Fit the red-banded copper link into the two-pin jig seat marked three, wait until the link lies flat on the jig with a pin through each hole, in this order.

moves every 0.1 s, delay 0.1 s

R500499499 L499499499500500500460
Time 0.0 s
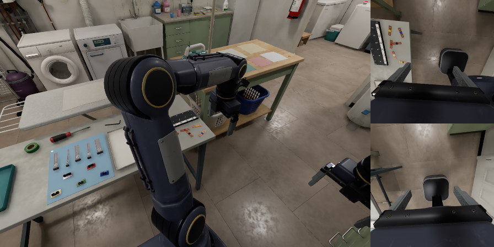C544 R599618290500600500547500412110e580545215 L532615363500600500547500412110e480538307

L496504504500500500460
L491511513500501500460
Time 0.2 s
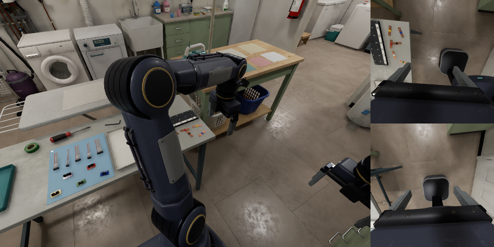C544 R599618290500600500547500412110e580545215 L532615363500600500547500412110e480538307

R499500498 L484519524500502500500
L479525532501503500460
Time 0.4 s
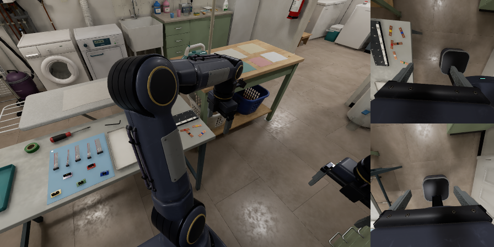C544 R599618290500600500547500412110e580545216 L530618366500600499547500412089e481538308

L476530537501503500460
L474532540500504500465
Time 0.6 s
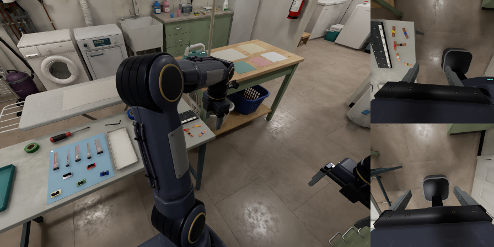C544 R599618290500600500547500412110e580545215 L525624373500600500545500411060e484539311

L474533540500504500500
L474532539501503500500
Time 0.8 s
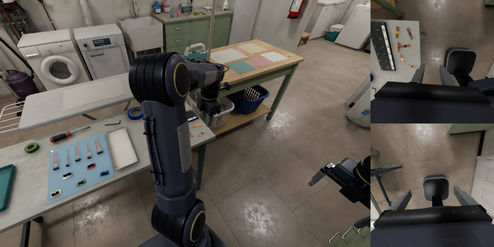C544 R599618290500600500547500412110e580545215 L520630382500600499542499409033e487540316

L475532539501503500500
L475531540501503500500
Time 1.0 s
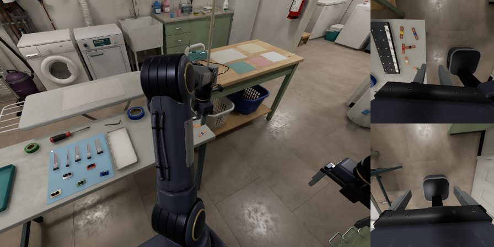C544 R599618290500600500547500412110e580545215 L515637390500600499540500408032e490543322

L475532540501504500500
L475534539501504500500
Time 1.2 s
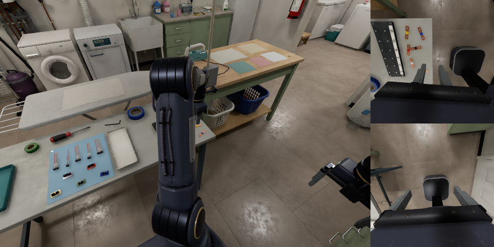C544 R599618290500600500547500412110e580545215 L510644399500600499538499408032e492548330

L476535536501503500500
L477536535501503500500
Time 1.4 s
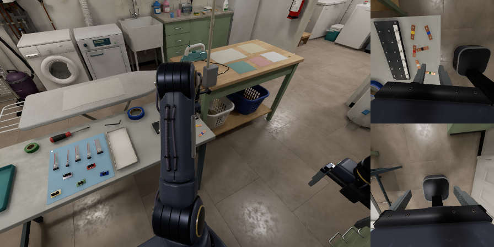C544 R599618290500600500547500412110e580545215 L505651407500600499535499406032e493553337

L479537533501503500500
L482539530501503500500
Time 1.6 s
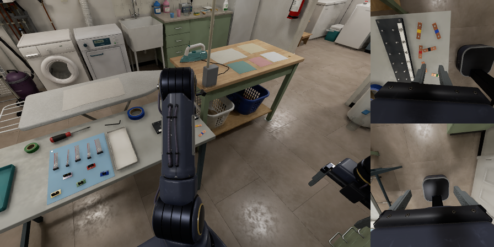C544 R599618290500600500547500412110e580545215 L500659414500600499533500406032e494560344

L486537523501503500500
L489535516
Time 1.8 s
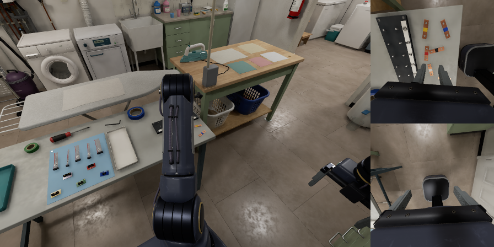C544 R599618290500600500547500412110e580545215 L497667420500600500531500405032e493568350

L494528510501502499500
L497523505
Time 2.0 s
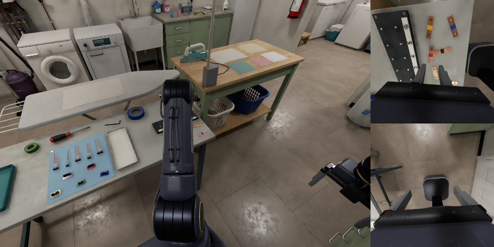C544 R599618290500600500547500412110e580545215 L495674423500600500530500405032e493575354

L499515501501500500500
L500506499
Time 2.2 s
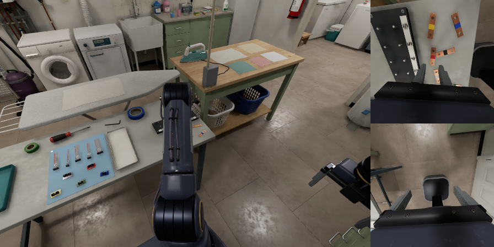C544 R599618290500600500547500412110e580545215 L494679424500600500529500404032e492579356

hold
L500498499500500500500
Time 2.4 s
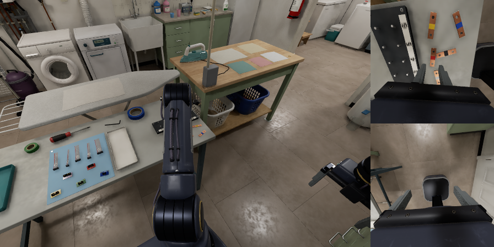C544 R599618290500600500547500412110e580545215 L494680424500600500530500404032e492580357

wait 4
L499499498
L499498497
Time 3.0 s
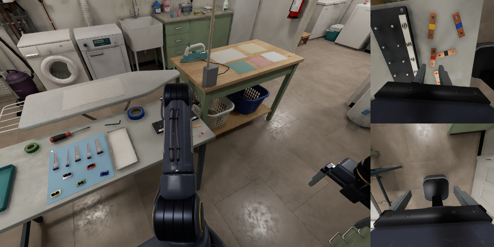C544 R599618290500600500547500412110e580545215 L494680424500600500530500404032e492580357

hold
hold
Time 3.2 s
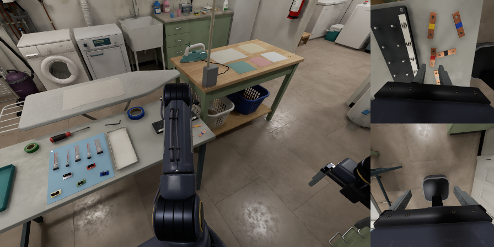C544 R599618290500600500547500412110e580545215 L494680424500600500530500404032e492579357

hold
L500510499500500500494
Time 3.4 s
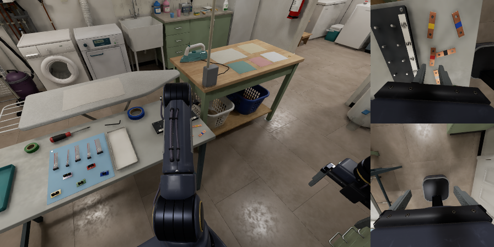C544 R599618290500600500547500412110e580545215 L494680424500600500530500404032e492579357

L501520499
L501524499500501500500
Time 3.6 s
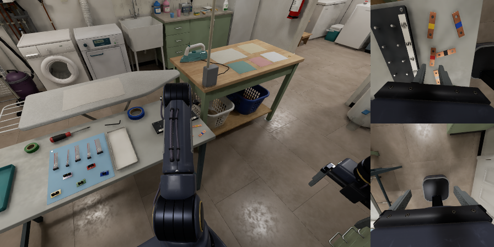C544 R599618290500600500547500412110e580545215 L494681424500600500530500404032e492580357

L500518499
L499511498
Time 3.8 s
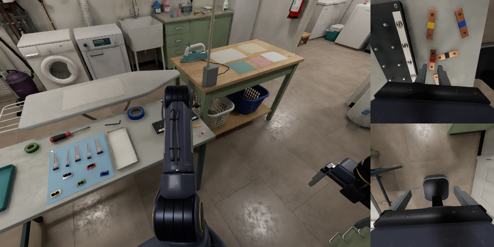C544 R599618290500600500547500412110e580545215 L495686424500600500529500404026e493583359

L500505498
L500501499
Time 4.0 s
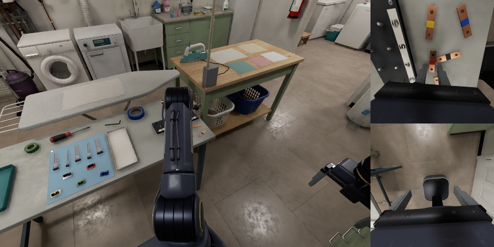C544 R599618290500600500547500412110e580545215 L494689424500600500529500404026e493585359

hold
hold
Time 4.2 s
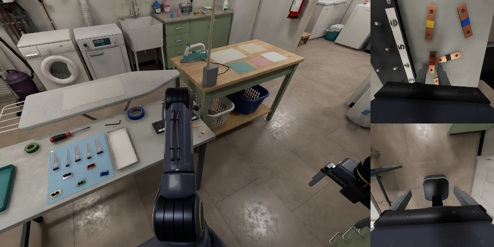C544 R599618290500600500547500412110e580545215 L495690424500600500529500404026e493585360

hold
L499499499500500500486
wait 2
L500499499
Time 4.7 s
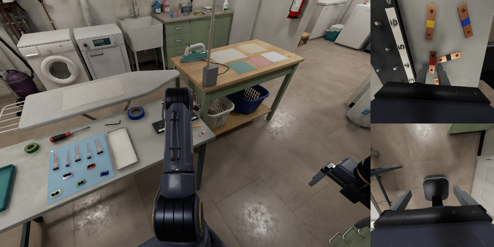C544 R599618290500600500547500412110e580545215 L494690424500600500529500404026e493585360

hold
hold
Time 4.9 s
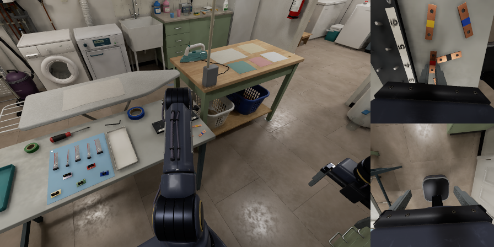C544 R599618290500600500547500412110e580545215 L494690424500600500529500404015e493585360

L500499499500500500496
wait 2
L499491499500493500500
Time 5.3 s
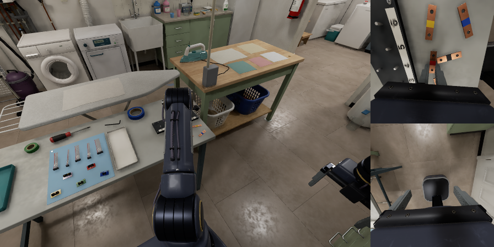C544 R599618290500600500547500412110e580545215 L495690424500600500529500404015e493586360

L498484500500486500500
L497480502501478500500
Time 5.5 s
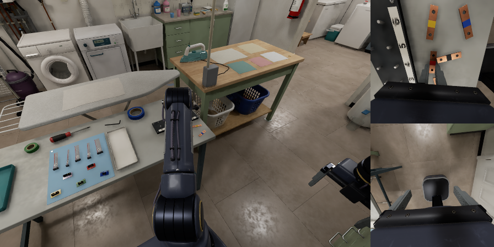C544 R599618290500600500547500412110e580545215 L494688424500600500535500406015e493585359

L495484503500472500500
L493487506500469500500
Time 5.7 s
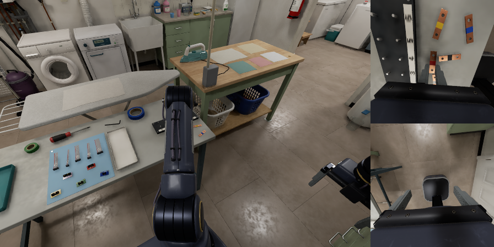C544 R599618290500600500547500412110e580545215 L494685424500600500549500413015e493583359

L491490508500468500500
L490492509500468500500
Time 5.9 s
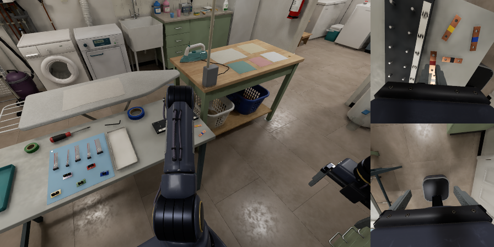C544 R599618290500600500547500412110e580545215 L492682426500600500568500426015e494583359

L489494509500468500500
L488496510501469500500
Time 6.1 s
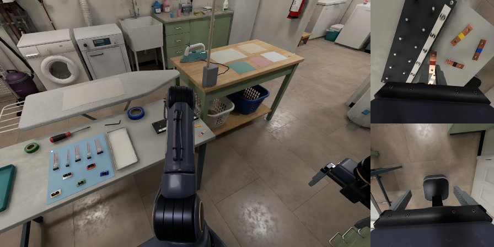C544 R599618290500600500547500412110e580545215 L490681428500600500583500444015e494584359

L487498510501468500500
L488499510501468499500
